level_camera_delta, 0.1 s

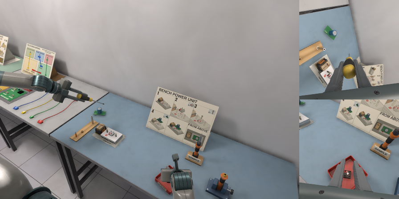R 154 833 576, 0 71 71, 100 0 0, 24. L -370 679 954, 64 62 45, 40 -77 49, 29. Base. Camera 938, 3 58 82, 100 -5 0

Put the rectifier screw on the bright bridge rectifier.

R501514499 L500500500500500500490 B500500500
